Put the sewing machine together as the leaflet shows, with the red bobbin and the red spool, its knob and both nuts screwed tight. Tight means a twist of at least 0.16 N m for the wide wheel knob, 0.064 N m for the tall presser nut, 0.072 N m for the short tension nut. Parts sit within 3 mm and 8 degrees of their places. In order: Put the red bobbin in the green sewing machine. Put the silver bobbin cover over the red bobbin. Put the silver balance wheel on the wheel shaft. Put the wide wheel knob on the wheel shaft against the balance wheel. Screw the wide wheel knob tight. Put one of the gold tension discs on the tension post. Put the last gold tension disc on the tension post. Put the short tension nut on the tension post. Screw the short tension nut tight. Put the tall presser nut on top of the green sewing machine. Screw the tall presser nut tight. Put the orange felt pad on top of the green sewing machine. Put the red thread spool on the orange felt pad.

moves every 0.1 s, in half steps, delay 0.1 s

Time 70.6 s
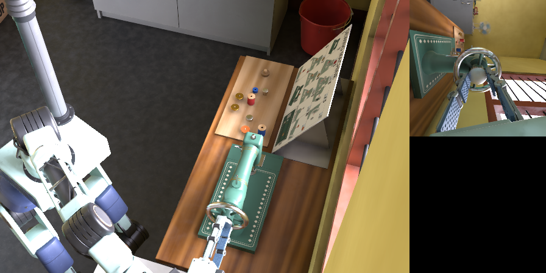C553 R503842431532500595486401505040e427784403

hold
R499500501500500503500
hold
hold
R500500500500500500514
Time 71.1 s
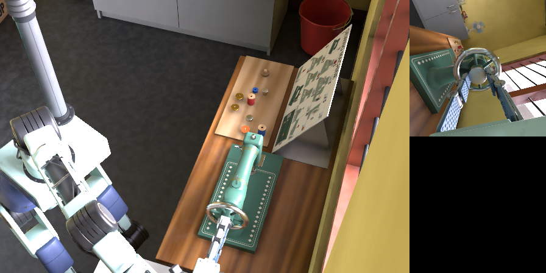C553 R503842431531500595503400499040e427784403

R500500500500500500511
hold
hold
R500500500496500493500
R500500500486500457500
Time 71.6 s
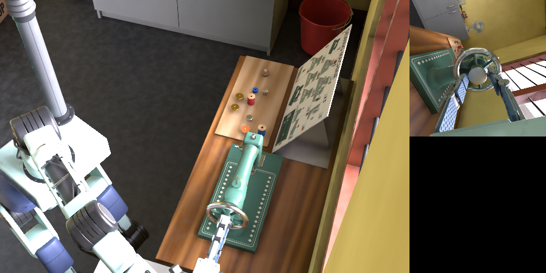C553 R503842432531501595501400500051e427783403

R500500500473500417500
R500500500467500398500
R500500500464500395500e477514484
R500500500465500394500
R500500500465500394500
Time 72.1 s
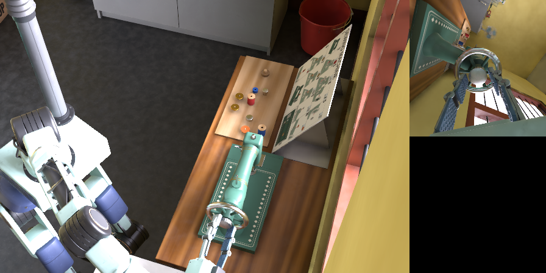C553 R503842432531500595424440525051e422787400

R500500500465500396500
R499500499464500395500
R500500500465500394500
R500500500465500396500
R500500500465500396500
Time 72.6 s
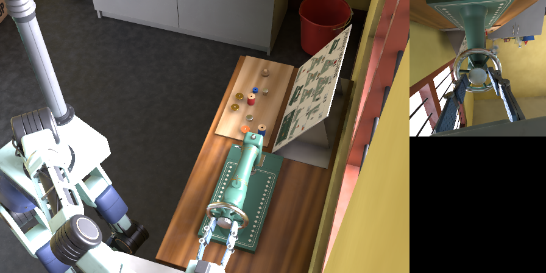C553 R503842432531500595409529530051e417790397

R499500499465498396500
R501500499465498396500e476536491
R500500500465500394500
R499500499465500394500
R500500500465500396500
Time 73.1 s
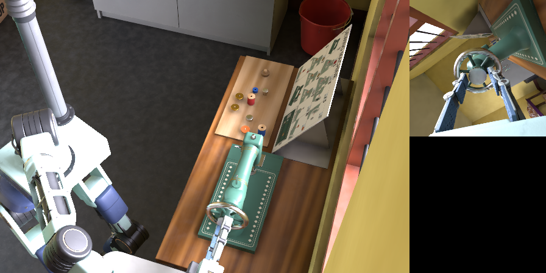C553 R503842432531501595478597506051e411798395

R500500500467500395500
R499500501467500395500
R500500500465500396500
R500500500465500396500
R500500500465500396500
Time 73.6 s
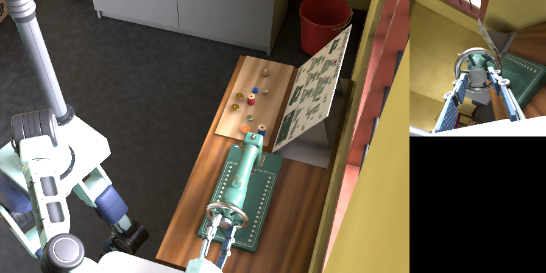C553 R503842432531501595575561475051e405807394

R500500500467500401500
R500500500476500426500
R500500500486500457500
R500500500492500479500
R500500500
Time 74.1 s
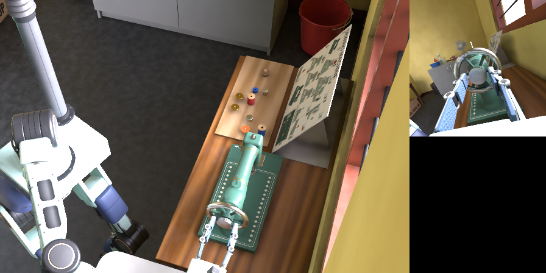C553 R503842432531501595595505469051e403812394

hold
R500500500501500501479
hold
hold
hold
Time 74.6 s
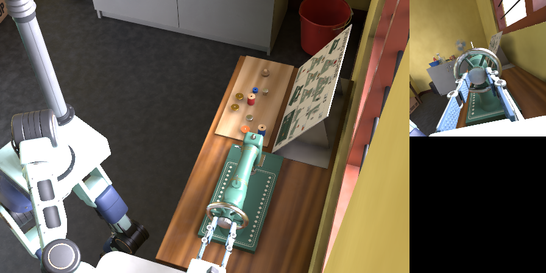C553 R503842432531501595595504469040e403813394

hold
hold
R500500500502500507500
R500500500514500541500
R500500500525500576500e507480498
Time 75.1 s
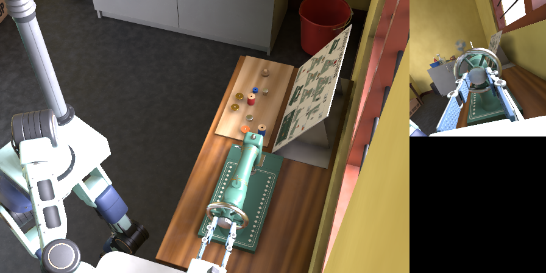C553 R503842432531501595595510469040e403812394

R500500500529500592500
R500500500530500597500
R500500500530500597500
R500500500530500597500
R500500500532500595500
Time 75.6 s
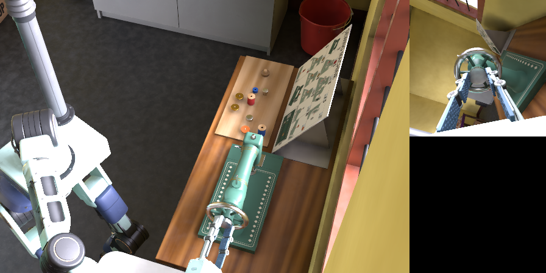C553 R503842432531500595550585483040e406805394

R500500500530500594500
R500500500530498597500
R500500500530498597500
R500500500530500597500e519480504
R500500500530500594500
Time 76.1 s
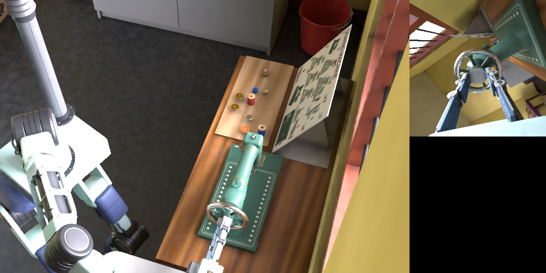C553 R503842432531500595463592512040e412797395

R500500500532500595500
R500500500530500597500
R500500500532498598500
R500500500529498590500
R500500500518500557500
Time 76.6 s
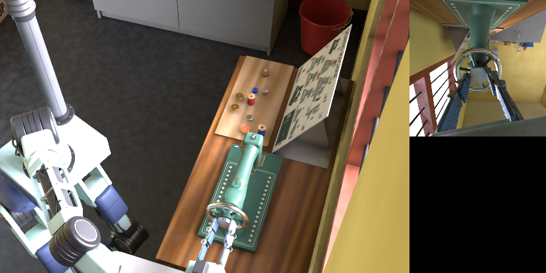C553 R503842432531500595408524530041e416791397

hold
hold
hold
R500500500500498503515
R500500500500498503510
hold
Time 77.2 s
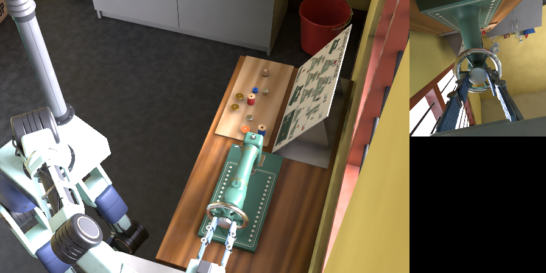C553 R503842432531501595405507531042e418789398

R501500501501500501500
hold
R500500500
hold
hold
R500500500486500457500
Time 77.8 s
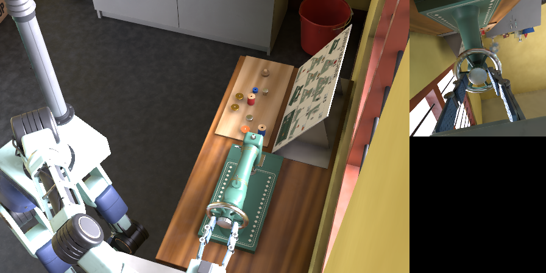C553 R503842432531500595405506531051e418790398

R500500500470500412500
R500502500465500396500
R497500497468500402500
R494500483480500440500
R483500471489500476488
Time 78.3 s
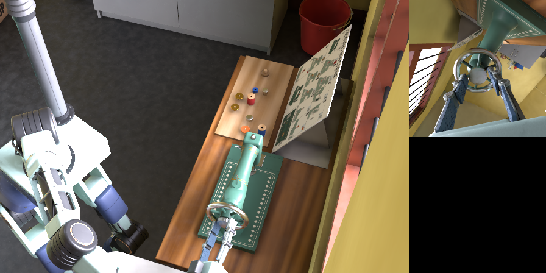C553 R502842430531501595439577519051e414794396

R458502480487496496500e470480485
R433500498480492501500
R414500516472490501500
R411502531466488501500
R415504541465486500500
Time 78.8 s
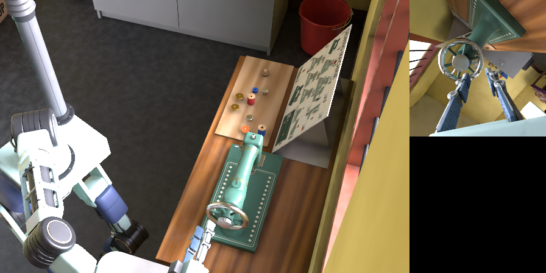C553 R484842431525520595440580499039e401777392

R430504549465486500500
R450506560465486500500
R468508569465486500500
R490512578463488501500
R506514588463488501500
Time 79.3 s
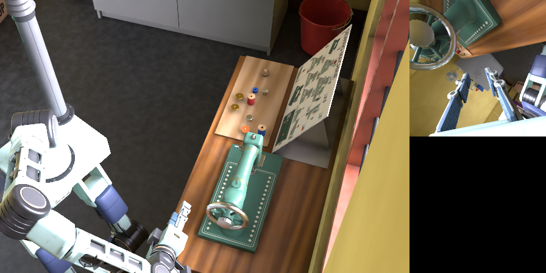C553 R472844446516547587442576470039e395757397

R516514597465486500500
R522514597465488500500e552440559
R525514597465488500500
R525514597465488500500
R525514597466488498500
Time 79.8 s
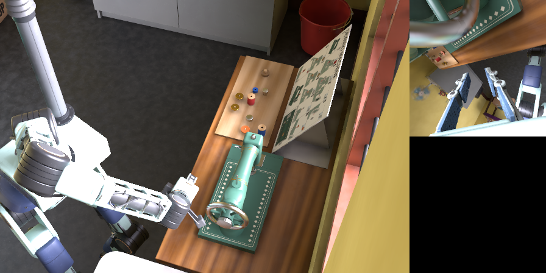C553 R478849475506576565448558437039e412735417

R525512597466488498500
R523512595465488500500
R525514597465490500500
R523514595466490498500
R525512597465488497500
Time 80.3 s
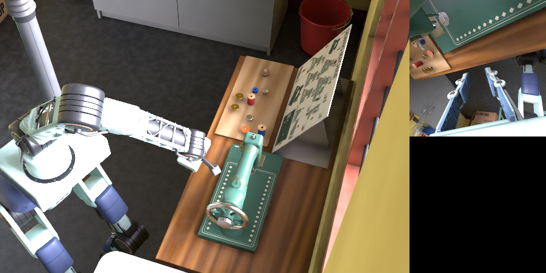C553 R484853498501591541456537418039e427725442

R525512597465488497500
R525512597466488498500
R523512595466488498500
R520512584469490498500
R515508566474492498500
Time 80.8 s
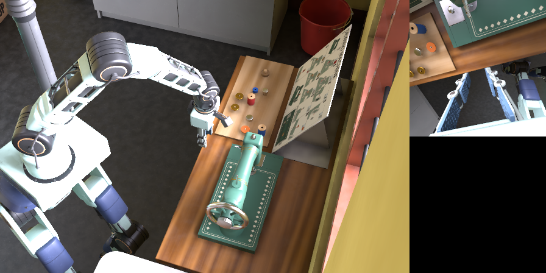C553 R491856523499599510466509406039e438724479

R508506541483494498500
R505504521
hold
R500500500500500500500
hold
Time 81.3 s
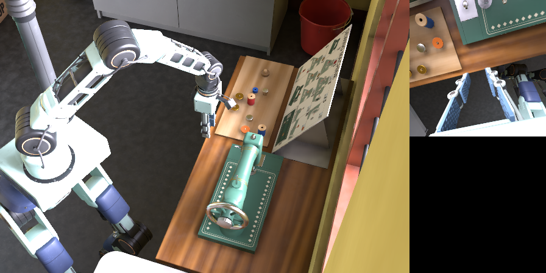C553 R493857531500600500469499405039e441728493

hold
hold
B498503500
B494508500
B489513500
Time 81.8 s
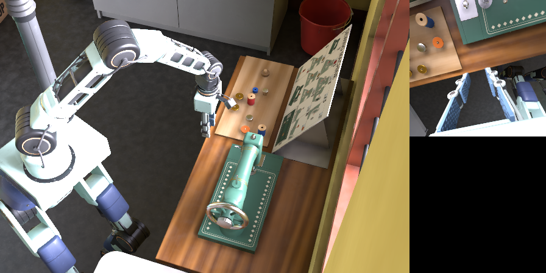C553 R493857532500600500469500405039e441728494

B485519500
B482523500
B479527500
B476531500
B474534500
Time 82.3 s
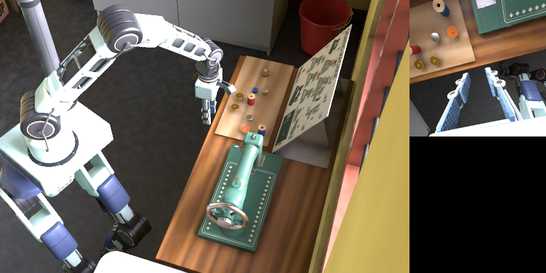C553 R494857547500600500469500405039e441728507

B473535500
B472536500
B473536500
B473535501
B474533501
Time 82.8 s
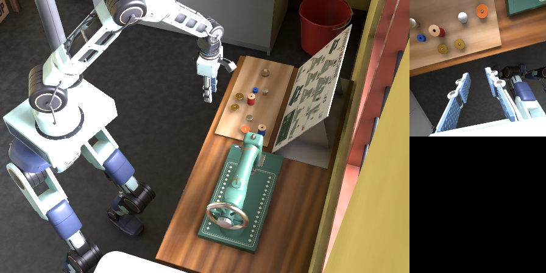C553 R495857572500600500469499405039e442728531

B476530500
B480526500
B483523500
B486518500
B490512500
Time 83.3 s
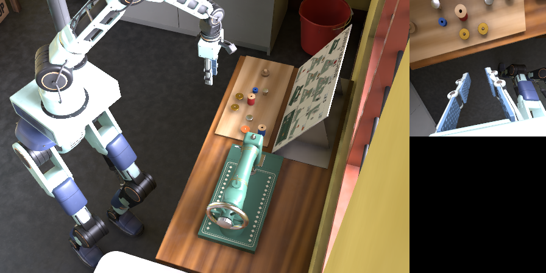C553 R495857592500600499469499405039e443728554

B495506500
hold
hold
hold
hold
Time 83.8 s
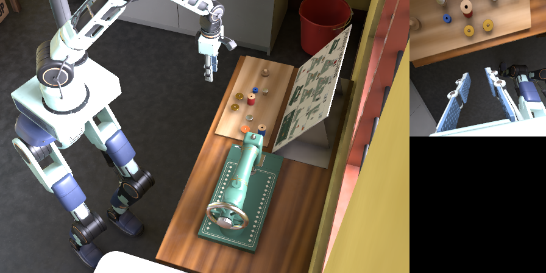C553 R495857594500600499469499405039e443728555

hold
R517500494
R538502486
R566504477
R584504469
R592506466
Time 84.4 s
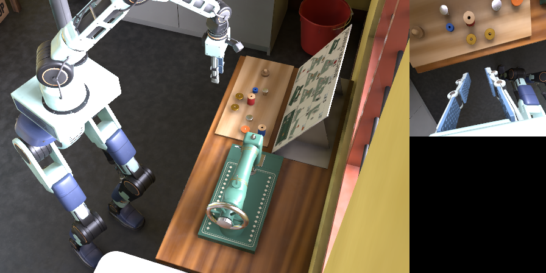C553 R503857591500600499469499405039e447732554

R584514469
R554526480500502497500
R524534492
R506522500
hold
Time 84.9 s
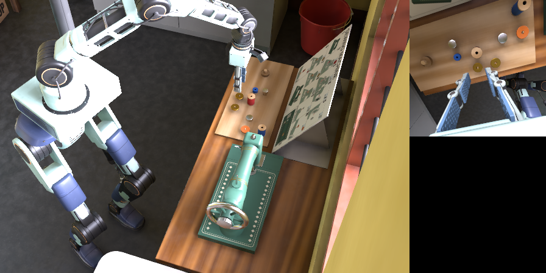C553 R521862584499600500469499405039e456743552

hold
hold
R499516499
R499534499
R499548499
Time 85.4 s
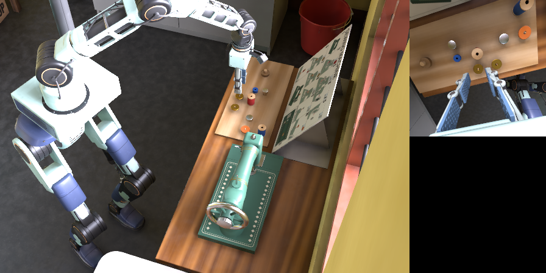C553 R521864584500600499469500405039e457744552

R500550500
R500540500
R500524500
R499512499
hold
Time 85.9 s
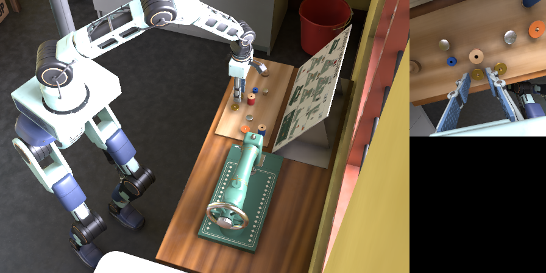C553 R521875584500600499469500405039e460750553

hold
R501500499499500501479
hold
hold
hold
